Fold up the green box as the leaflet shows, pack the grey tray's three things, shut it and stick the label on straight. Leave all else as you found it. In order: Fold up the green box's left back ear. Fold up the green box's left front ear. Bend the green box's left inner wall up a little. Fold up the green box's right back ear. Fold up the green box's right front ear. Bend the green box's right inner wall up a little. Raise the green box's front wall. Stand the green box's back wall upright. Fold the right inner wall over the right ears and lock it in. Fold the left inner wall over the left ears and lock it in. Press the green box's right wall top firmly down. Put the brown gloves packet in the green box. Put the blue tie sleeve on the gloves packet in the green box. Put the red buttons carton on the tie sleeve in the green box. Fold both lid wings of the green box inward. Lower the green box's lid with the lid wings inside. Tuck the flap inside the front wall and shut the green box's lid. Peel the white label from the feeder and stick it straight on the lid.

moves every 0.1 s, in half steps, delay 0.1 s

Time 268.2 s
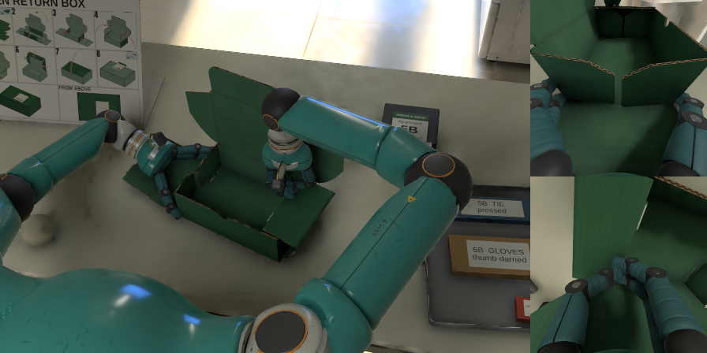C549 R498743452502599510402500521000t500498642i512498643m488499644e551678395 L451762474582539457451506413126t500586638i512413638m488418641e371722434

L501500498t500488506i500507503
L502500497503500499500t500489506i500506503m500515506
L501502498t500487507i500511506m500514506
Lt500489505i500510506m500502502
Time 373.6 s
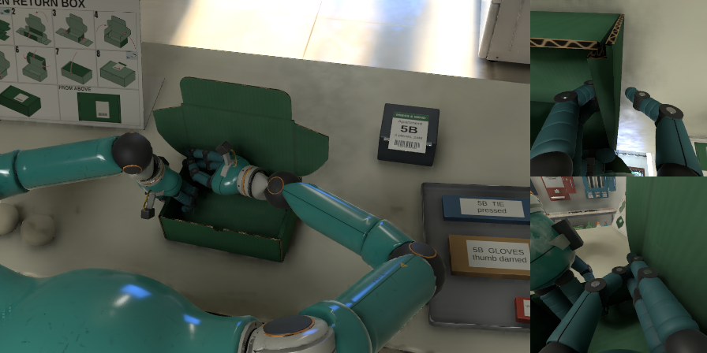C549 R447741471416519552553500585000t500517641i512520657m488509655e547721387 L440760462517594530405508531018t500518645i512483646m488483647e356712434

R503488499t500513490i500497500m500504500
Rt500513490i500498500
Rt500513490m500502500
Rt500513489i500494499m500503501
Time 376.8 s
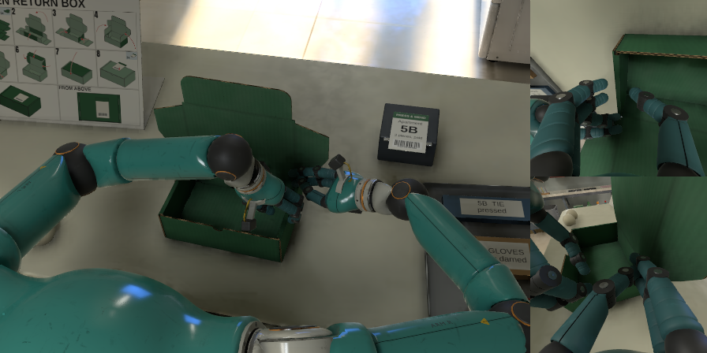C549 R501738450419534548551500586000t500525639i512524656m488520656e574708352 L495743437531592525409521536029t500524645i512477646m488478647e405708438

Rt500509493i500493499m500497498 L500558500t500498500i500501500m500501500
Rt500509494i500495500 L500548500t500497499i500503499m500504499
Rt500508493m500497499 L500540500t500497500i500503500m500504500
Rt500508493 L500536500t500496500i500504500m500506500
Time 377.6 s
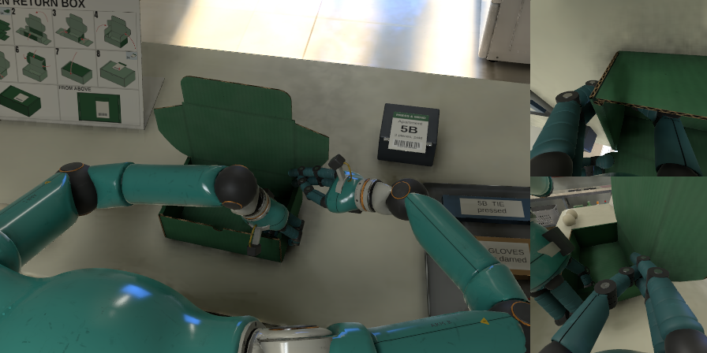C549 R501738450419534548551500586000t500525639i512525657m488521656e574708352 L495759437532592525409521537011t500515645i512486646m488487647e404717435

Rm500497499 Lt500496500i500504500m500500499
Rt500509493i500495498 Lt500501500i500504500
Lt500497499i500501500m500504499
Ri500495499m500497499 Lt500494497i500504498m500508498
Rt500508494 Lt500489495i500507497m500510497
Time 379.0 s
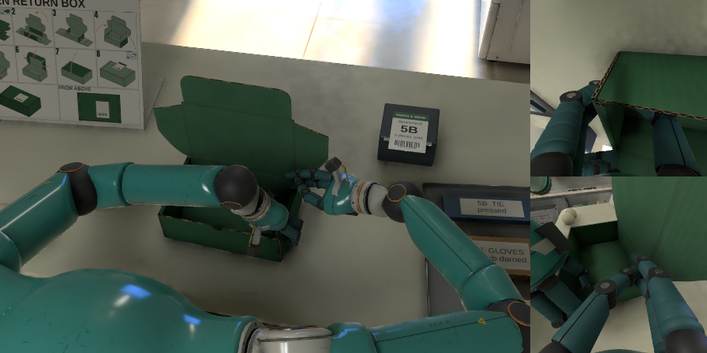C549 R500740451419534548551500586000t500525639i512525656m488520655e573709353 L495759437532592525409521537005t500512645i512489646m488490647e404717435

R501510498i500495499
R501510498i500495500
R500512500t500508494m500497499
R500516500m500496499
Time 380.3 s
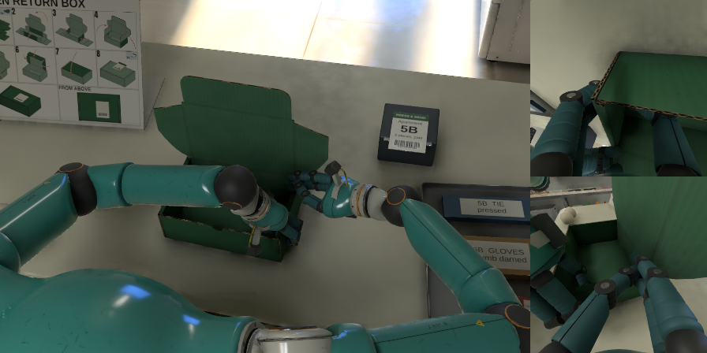C549 R500742451419533548551498586000t500525639i512525657m488519655e573711353 L495759437532592525409521537005t500512645i512489646m488490647e404717435

Rt500509493i500495499m500485499 Lt500499500i500501500m500501500
R500522496i500494499m500483498 Lt500502500i500498500m500498500
Ri500496500m500483497 Lt500503500i500497500m500497500
R501524498i500496500m500481492 Lt500504500i500496500m500496500
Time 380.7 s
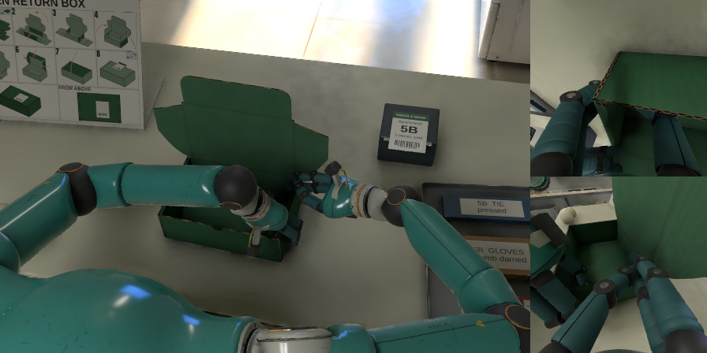C549 R500742451419533548551498586000t500523640i512523656m488520657e573711353 L495759437532592525409521537008t500513646i512488647m488489647e404717435

Rt500511493m500479491 Li500496500m500496500
Rt500513490i500496500m500479491 Lt500502500m500495500
Rt500509494m500479492 Lt500501500
Ri500494500m500480493 Lt500501500i500499500m500498500
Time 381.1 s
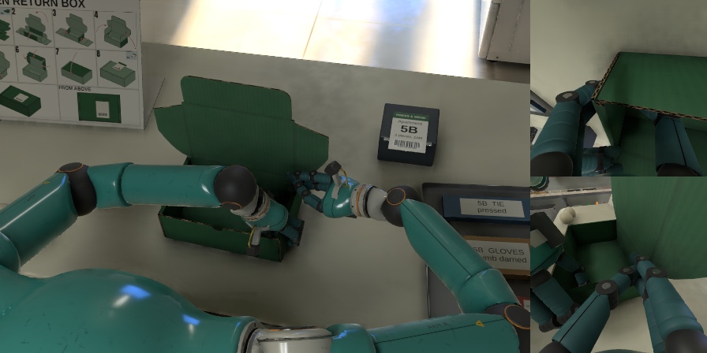C549 R500742451419533549551498586000t500525640i512525657m488516654e572711353 L495759437532592525409521537015t500517646i512484646m488485647e404717435

Rt500507495i500495500 Lt500501500i500499500
Rt500508494m500481494
Rt500507494m500481495 Lt500495500i500505500m500506499
Rt500508494i500494500m500480498 Li500505500
Rt500507494 Lt500495500m500506500
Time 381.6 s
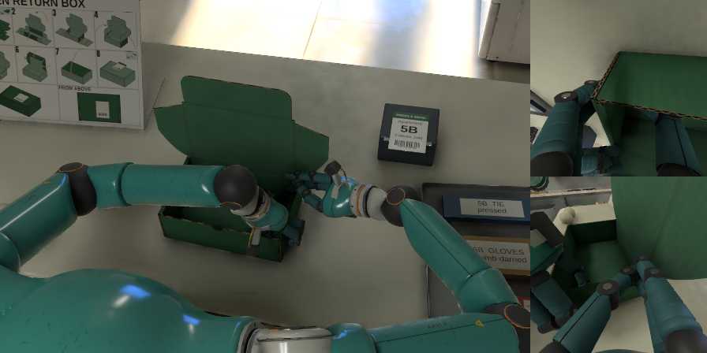C549 R500742452419533549551498586000t500525640i512526658m488516654e572711353 L495759437532592525409521537014t500516646i512485647m488485647e404717435

Rt500508493i500495500 Lt500495500i500505500m500505500
Rt500509493i500494500m500482496 Lt500499500i500505500m500505500
Rt500510493i500493500m500481492 Li500505500m500501500
Rm500480491 Lt500496498i500502499m500502499
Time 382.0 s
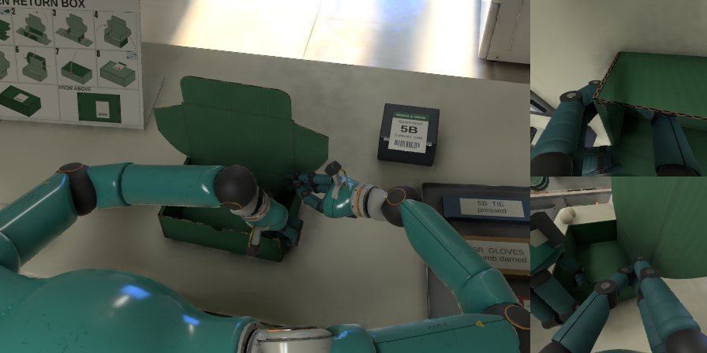C549 R500742451419533549551498586000t500523641i512527658m488517657e572711353 L495759437532592525409521537007t500513646i512489647m488489647e404717435

Rt500511493m500482492 Lt500492497i500503498m500504498
Rt500509493i500492499m500481494 Lt500491497i500504498m500505498
Rt500509493i500489499m500480498 Li500505498m500506498
Ri500491499
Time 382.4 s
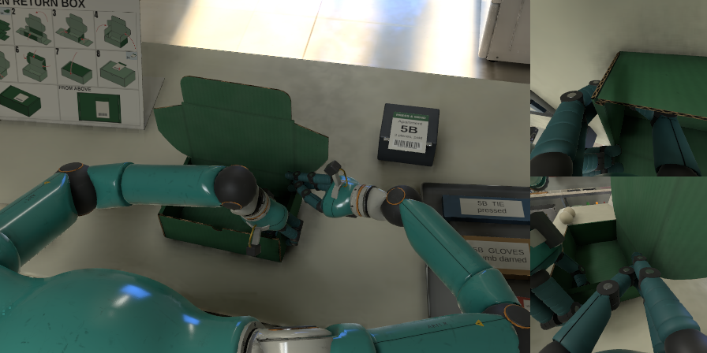C549 R500742452419533549551498586000t500524641i512527658m488515654e572711353 L495759437532592525409521537006t500512646i512489647m488489647e404717435

Rt500510492i500491498m500480497
Ri500491498m500480495 Lt500493497
Rt500511492i500491499m500479495
Rt500512492m500479491
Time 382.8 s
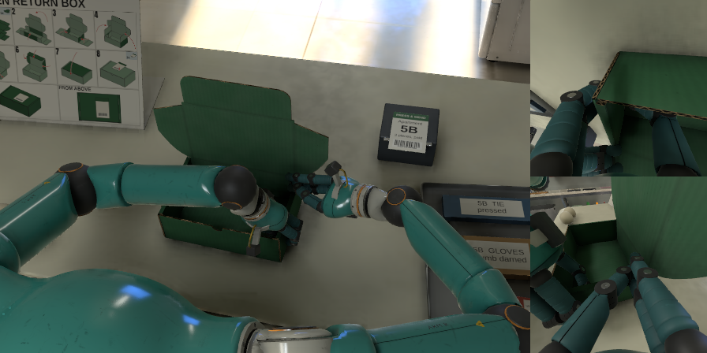C549 R500742451419533549551498586000t500521642i512524658m488517657e572711353 L495759437532592525409521537006t500512646i512489647m488489647e404717435

Rm500478491
Rt500513492
Rm500479491
Rt500511492m500478492
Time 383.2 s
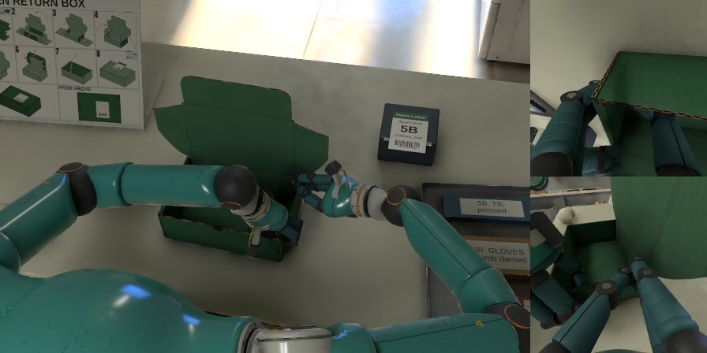C549 R500742452419533549551498586000t500522642i512525658m488514655e572711353 L495759437532592525409521537006t500512646i512489647m488489647e404717435

Rt500510492m500479493
Rm500480494
Rm500481497
Rt500510491i500491498
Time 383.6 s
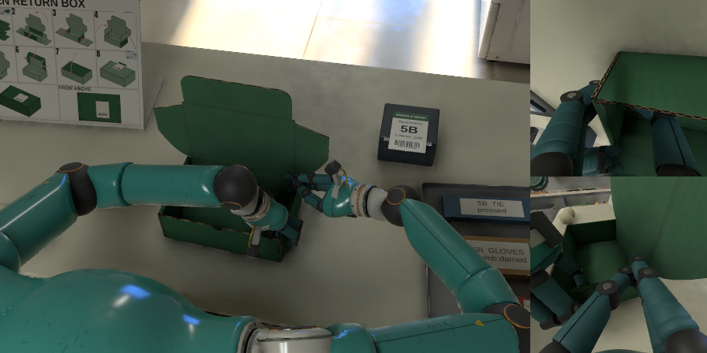C549 R500742452419533549551498586000t500523642i512525658m488514655e572711353 L495759437532592525409521537006t500512646i512489647m488489647e404717435

Rt500511490m500481497
Rt500512490m500481496
Rt500513490m500478494
Rt500514490m500477494
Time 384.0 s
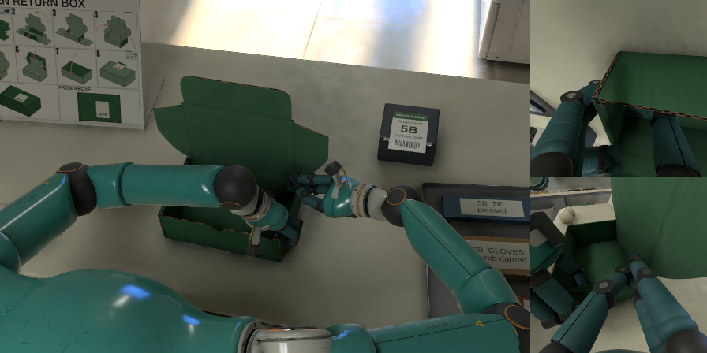C549 R500742451419533549551498586000t500520642i512523658m488516657e572711353 L495759437532592525409521537006t500512646i512489647m488489647e404717435

Rt500513491m500475493
Rt500514491m500473492 Lt500495498i500504498m500505498
Ri500493499m500474489 Lt500498499i500501499m500502499
Rt500514492m500473488 Lt500501500i500499500m500499500
Rm500475488 Lt500502500i500498500m500498500
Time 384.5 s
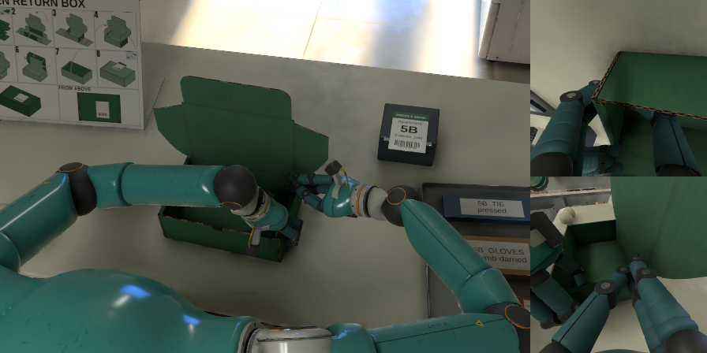C549 R500742452419533549551498586000t500521643i512523658m488512656e572711353 L495759437532592525409521537007t500513646i512488647m488488647e404717435

Rt500512493m500479490 Lt500503500i500497500m500497500
Rm500478490 Lt500504500i500496500m500496500
Rt500509494m500478491 L502502501t500505500i500495500m500494500
Rt500508494 Lm500496500
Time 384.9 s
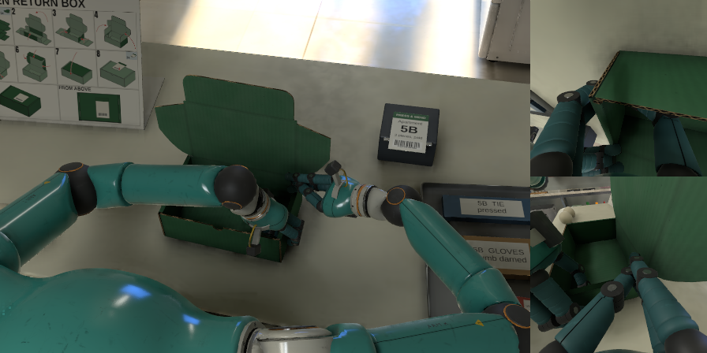C549 R500742452419533549551498586000t500522643i512524658m488511653e572711353 L495759437532592525409521537014t500516646i512485647m488485647e404717435

Rt500508495m500480492 Li500498500
Ri500491498m500482494
Rt500509494i500491498m500482498
Rt500508495i500491497
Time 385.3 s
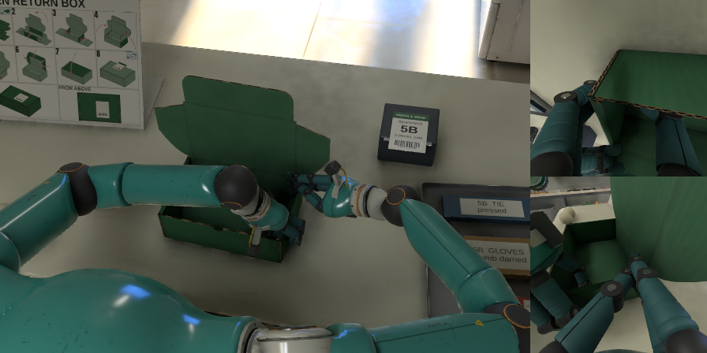C549 R500742452419533549551498586000t500522643i512524658m488511653e572711353 L495759437532592525409521537020t500519646i512482647m488482647e404717435

hold
Rm500482491
Ri500498499m500483491
Ri500495499m500482491
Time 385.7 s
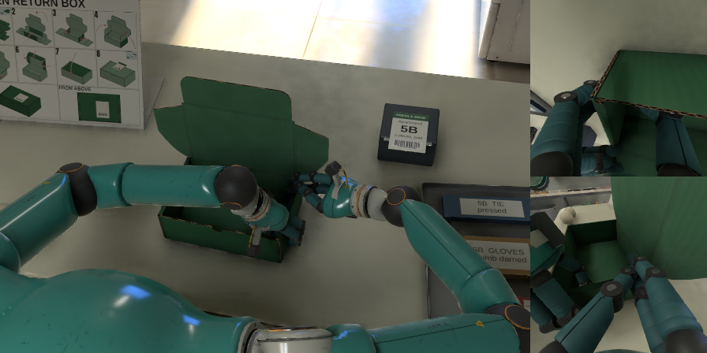C549 R500742451419533549551498586000t500522643i512520656m488512656e572711353 L495759437532592525409521537020t500519646i512482647m488482647e404717435

R501522494496498500500t500507495i500496500m500481492
Ri500496500m500482493
hold
R499518493t500507495i500494500 Lt500503500i500497500m500497500
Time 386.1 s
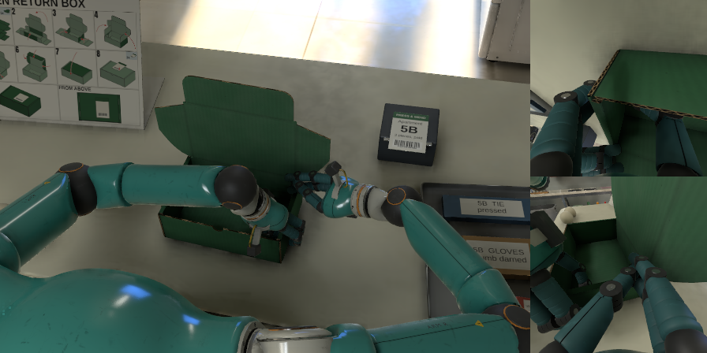C549 R500742451419533548551498586000t500523642i512523657m488511653e572712353 L495759437532592525409521537020t500519646i512482647m488482647e404717435

R499510493t500508494i500495500 Lt500505500i500495500m500495500
R502498492i500495500 Lt500503500i500497500m500497500
R502488492i500495500m500484493 Lt500505500i500495500m500495500
R506476490i500495500m500492496 L500494500
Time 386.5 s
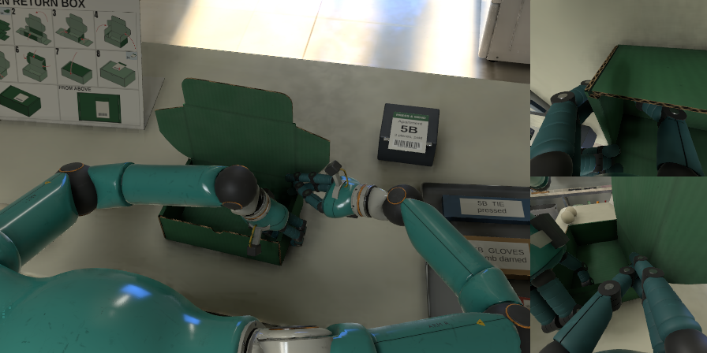C549 R500742451419534548550499586000t500523642i512524658m488508652e573711353 L495759437532592525409521537027t500523646i512479647m488478647e404717435

R524466474i500497500m500501499 L499466502
R542462455m500504499 L499436502e508462514
R549460445m500504500 L500424500e510454515
R545462449m500503500e514476439 L497426501t500503500i500497500m500497500
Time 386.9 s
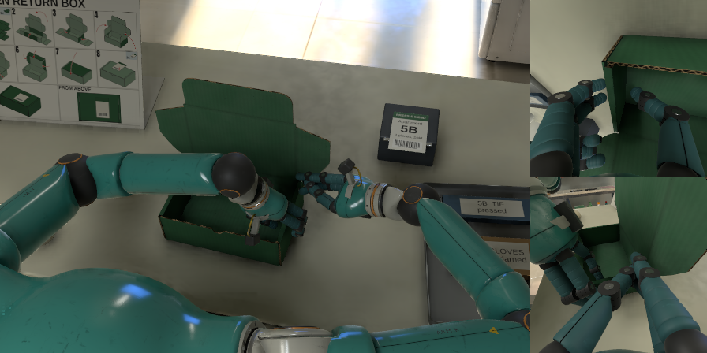C549 R507734443419534548551499586000t500524641i512526658m488510650e576705346 L495749437532591525410521537033t500526646i512475647m488475647e405713436

R526478471i500493500e505496462 L477438508t500506500i500494500m500494500
R508494491m500502501e501506487 L452452516i500494500
Re500504500 L426466525
Rt500507495m500502502 L407474530
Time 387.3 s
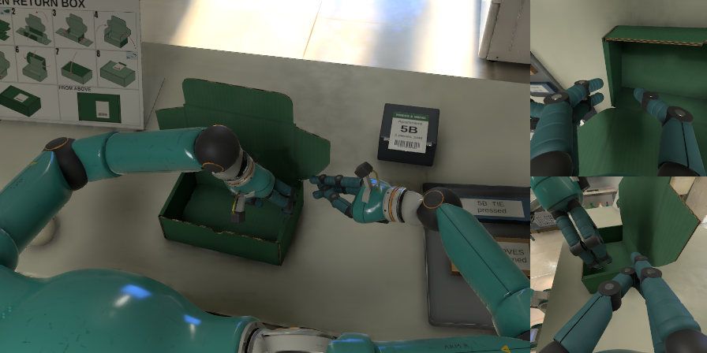C549 R512730438419534547550500586000t500525641i512526658m488510650e578701338 L488736440532591525410522537044t500531646i512470647m488470647e401706440

Rt500508495 L400478531
Rt500507495m500502501 L405480529
R500502500 L442490518
Ri500493500
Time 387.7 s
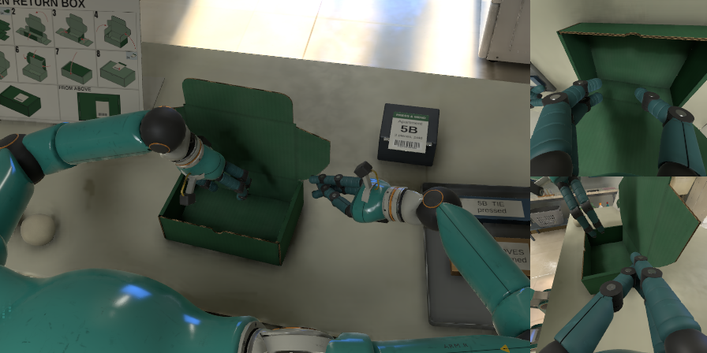C549 R511730438419534547550500586000t500524641i512526658m488510651e578701338 L467731446532591525410522537046t500532646i512469647m488469647e381705442

Rt500507494
Rt500507495i500494500
R508500498497500496500 L495500502t500503500i500497500m500497500
R554502489491494479500m500503500 L464492512504498500500t500512500i500489500m500488500
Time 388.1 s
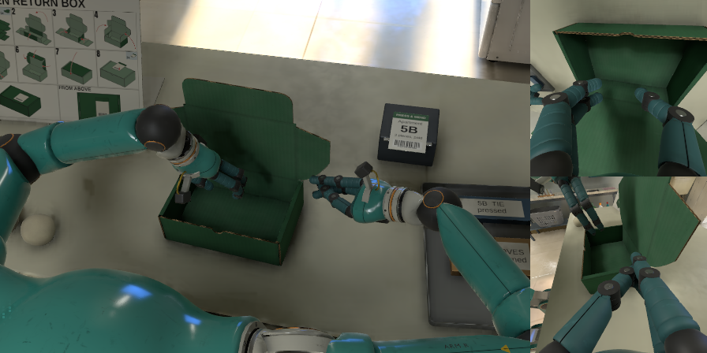C549 R512730438419534547550500586000t500524641i512526658m488510651e578702338 L467731446532592525409521537046t500532646i512469647m488469647e379704442

R604502483486488460500 L432484519508498502500t500517500i500483500m500483500
R623502477484484452500 L418480523508498502500m500485499
R626504477481484448500e502440513 L417482525506500501500
R627504478481484448500e499450518 L417482525508500502500
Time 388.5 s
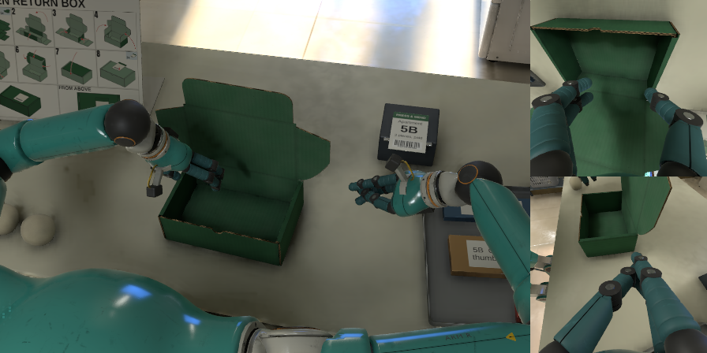C549 R533731434429561536541495591000t500525641i512527658m488511650e579690338 L452728450531590530409519537077t500547646i512454647m488454647e367702441

R626504477483484449500e498468520 L418480523508498502500m500499500
R626504477481486448500 L418480523509498500500
R624506476481486448500 L418482523508498502500
R623504477481484448500 L418480523508498502500
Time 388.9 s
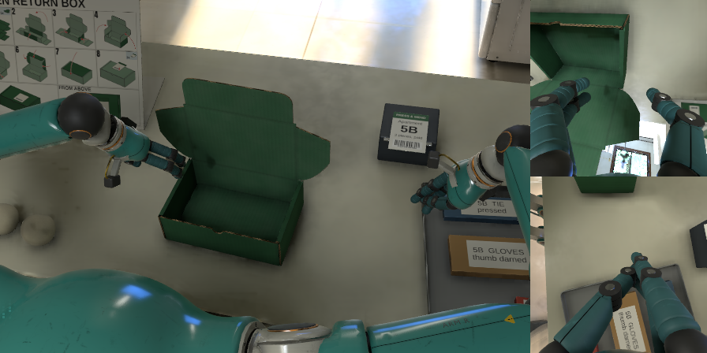C549 R562733428455587519529494595000t500525641i512527658m488511650e579683342 L434723456530588536408516537080t500549646i512452647m488452647e348698435

R623506477481484448500i500494499 L418480523506500501500
R623506477482484446500 L417480525508500502500e420454441
R613508479482486451500i500493499 L424482521509498500500
R570504486488490468500i500491499m500502500 L454490513
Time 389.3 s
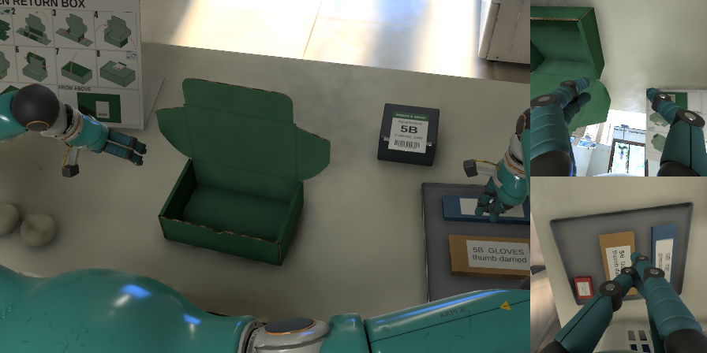C549 R589734423491599504516498599000t500525641i512526658m488511650e578681347 L415719461529586542408513537080t500549646i512452647m488452647e330690424

R524504495t500506496i500491499 L486498504
Ri500491499
hold
Ri500491500
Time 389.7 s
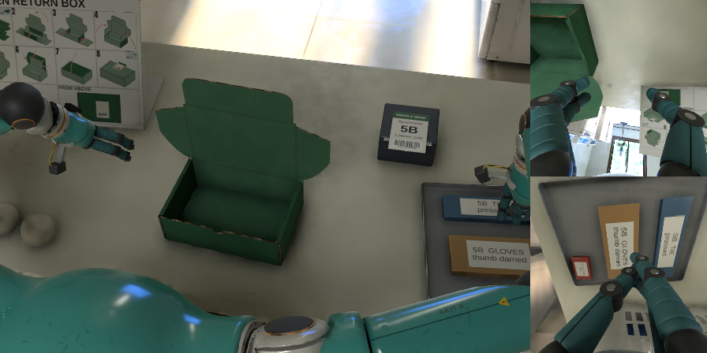C549 R595735422500600500513500599000t500525641i512525657m488511650e578681349 L412718462529586543408513537080t500549646i512452647m488452647e325686419

hold
L498500499
Ri500491499
hold
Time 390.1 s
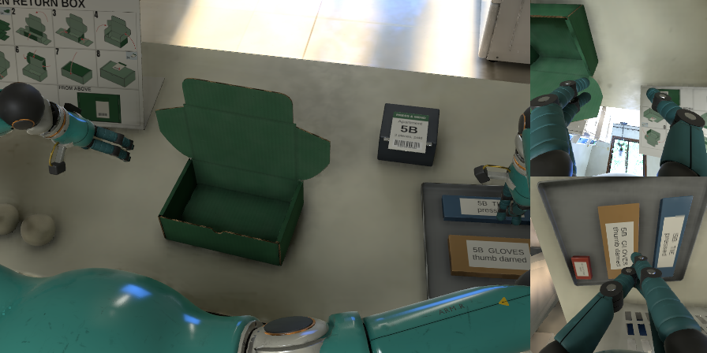C549 R595735422500600500513500599000t500525641i512526658m488511650e578681349 L412718462529586543408512537080t500549646i512452647m488452647e325686419

hold
Rt500501499i500494499m500506501
Rt500476510i500510500m500522502
Rt500445516i500529497m500545500
Rt500414511i500542493m500558497
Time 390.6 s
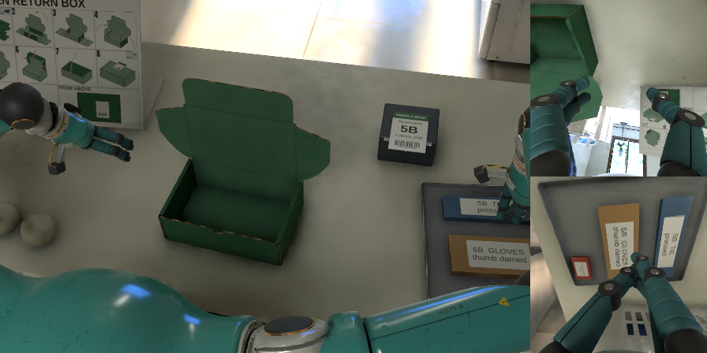C549 R595735422500600500513500599000t500524641i512528658m488511649e578681349 L412718462529586543408512537080t500549646i512452647m488452647e324686418

Rt500405504i500541490m500557497
Ri500526492m500539491
Rt500470490i500516494m500519494
Rt500489495i500507497m500511498
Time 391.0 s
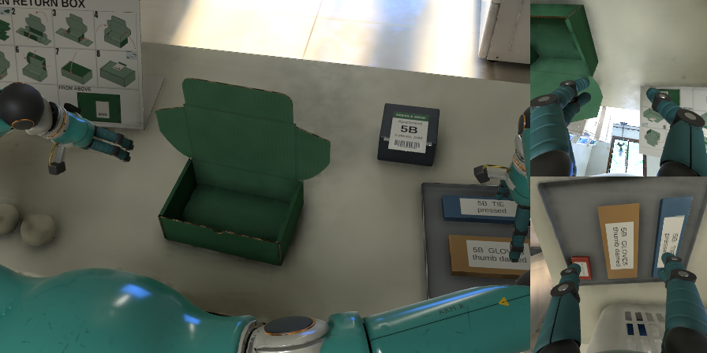C549 R595735422500600500513500599122t500430649i512571649m488569646e578681349 L412718462529586543408512537080t500549646i512452647m488452647e324686418

hold
R500510500t500507501i500492499m500485501
R501530503t500512501i500488499m500484501
R501544503m500485501
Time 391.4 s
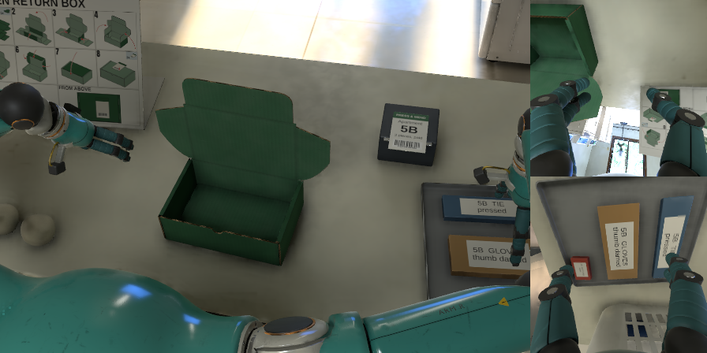C549 R595736422500600500513500599124t500428647i512570648m488568646e578681349 L412718462529586543408513537080t500549646i512452647m488452647e324686418

R502548501t500507499i500492499m500493500
R502546501t500505499i500497500
R501548503t500505499i500496500
R501546503500498500500t500500499i500499500m500497501
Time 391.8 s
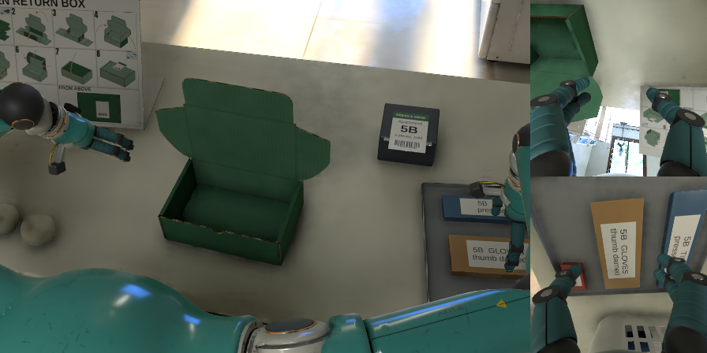C549 R596747422500600500513500599104t500439646i512561647m488558646e578685349 L412718462529586543408513537080t500549646i512452647m488452647e324686418

R500542500t500502501i500494501m500493502
R500536500t500501500i500501500m500499501e499508502
R500534500t500506501i500495501m500496501
R500530500t500502499i500500499m500503500
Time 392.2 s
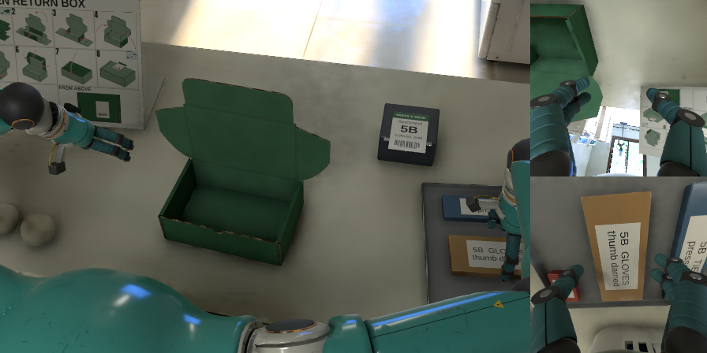C549 R596756423500600500513500599098t500441647i512558647m488554647e577689350 L412718462529586543408512537080t500549646i512452647m488452647e324686418

R500530500t500503500i500497500m500498500
R502520501t500499499i500501499m500503499
R500508500
Rt500498499
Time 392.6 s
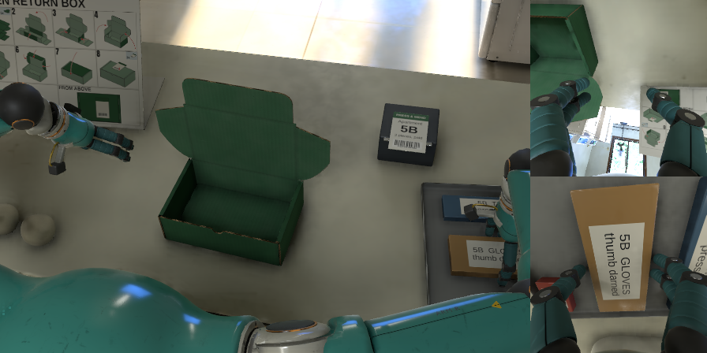C549 R596761423500600500513500599095t500443646i512556647m488555647e577691351 L412718462529586543408512537080t500549646i512452647m488452647e324686418

hold
Rt500509500i500492500m500491500
Rt500513500i500488500m500487500
Rt500512500i500488500m500487500
Rt500504500i500488500m500489500
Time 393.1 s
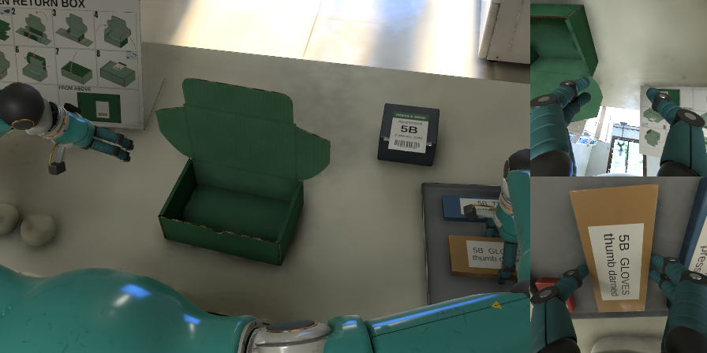C549 R596761423500600500513500599082t500450646i512549647m488549646e577691351 L412718462529586543408513537080t500549646i512452647m488452647e324686418

Rt500498500i500499500m500497500
Rt500506500i500495500m500493500
Rt500516500i500492500m500490500
Rt500517500i500491500
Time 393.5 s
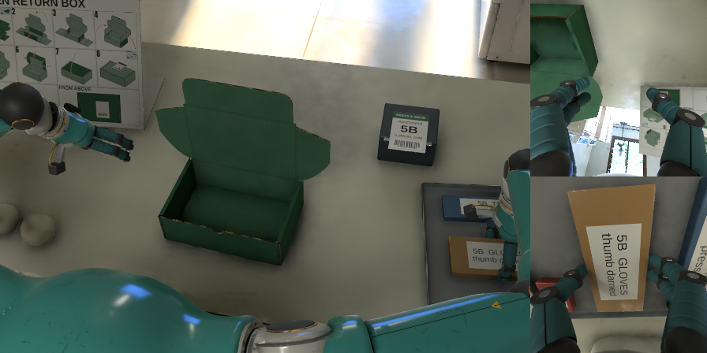C549 R596761423500600500513500599081t500448645i512547647m488546646e577691351 L412718462529586543408513537080t500549646i512452647m488452647e324686418

Rt500520499i500486499m500484499
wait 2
R500478500
R500450500
R500426500
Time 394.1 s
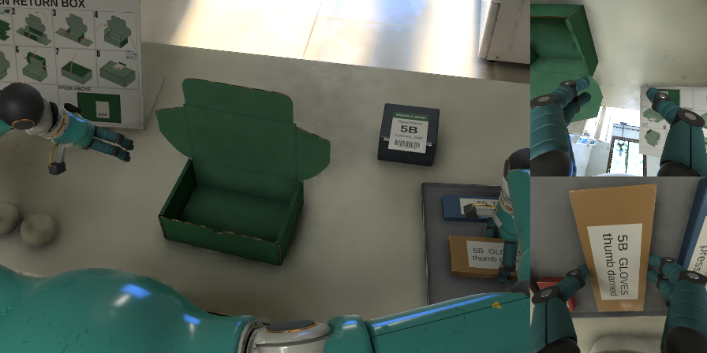C549 R596760423500600500512500599078t500451646i512546646m488546646e577691351 L412718462529586543408512537080t500549646i512452647m488452647e324686418

R500410500
R500398500
R500402500
R500440500
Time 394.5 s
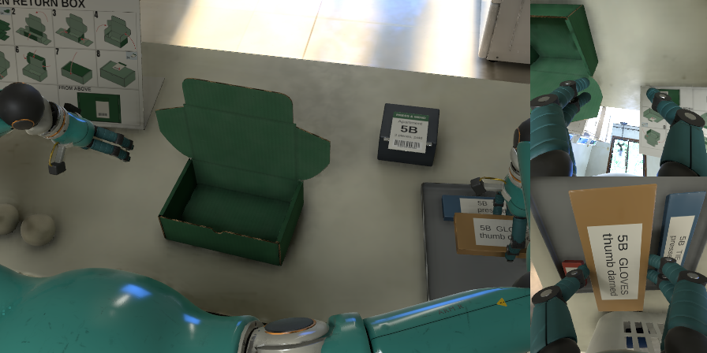C549 R596740423500600500512500599078t500451646i512546646m488546646e578683350 L412718462529586543408512537080t500549646i512452647m488452647e324686418

R500480500
hold
hold
R448500507500506500500
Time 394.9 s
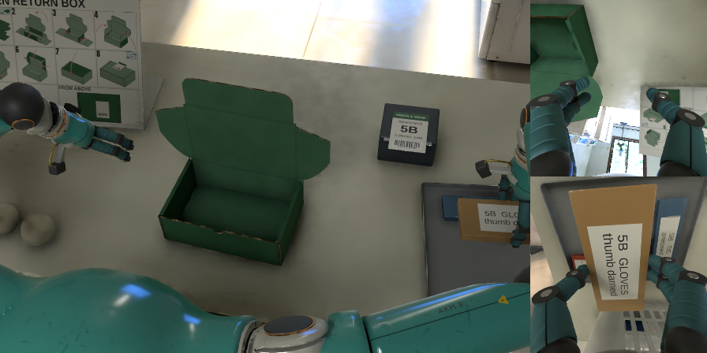C549 R596732423500600500512500599078t500451646i512546646m488546646e578681350 L412718462529586543408512537080t500549646i512452647m488452647e324686418

R394498514500512500500e500490496
R373498513500512500500
R373498513500512500500
R375500514500512500500 L500502500
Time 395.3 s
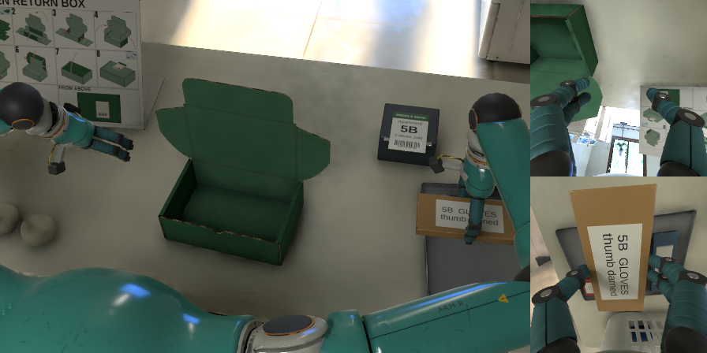C549 R573732425500600500520500598078t500451646i512546646m488546646e578680350 L411718462529586543408512537080t500549646i512452647m488452647e324686418

R377496515500512500500
R376496517499512502500
R376498520501510503500
R380500526502508501500e471520571
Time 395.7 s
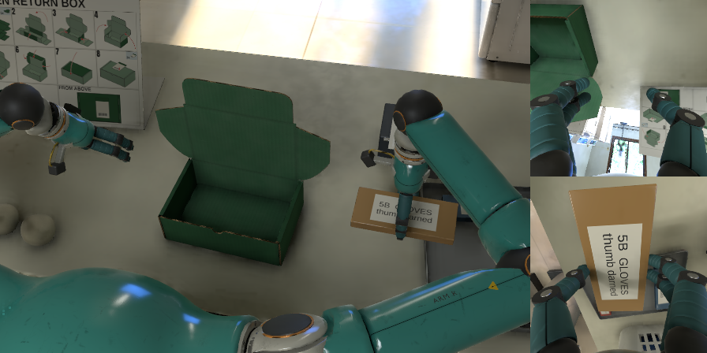C549 R546731428500600500529500596078t500451646i512546646m488546646e575684359 L411718462529586543408512537080t500549646i512452647m488452647e324686418

R379500531e463518582
R381500536499502502500e454512586
R381502541e446500587
R381500543e439498585
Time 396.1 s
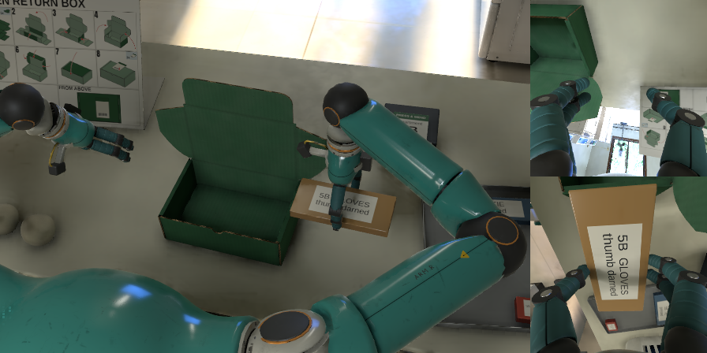C549 R519731435500600500532500595078t500451646i512546646m488546646e567688376 L411718462529586543408512537080t500549646i512452647m488452647e324686418

R382504542e428504583
R384502543e425488577
R382502542502500501500e419486571
R382502542e410496566
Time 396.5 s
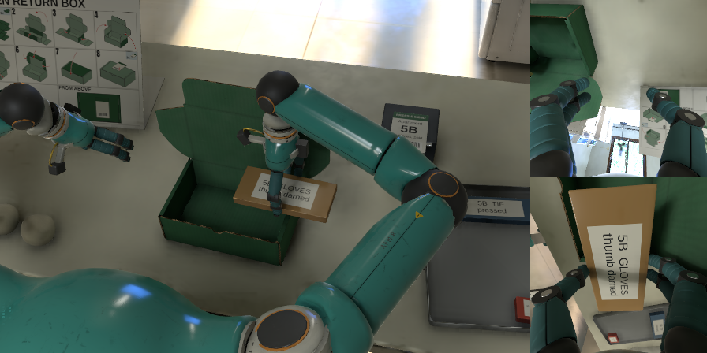C549 R492732445500600499532501595078t500451646i512546646m488546646e551687395 L411718462529586543408512537080t500549646i512452647m488452647e324686418

R388504540e405500559
R418526527
R452542516
R480532507
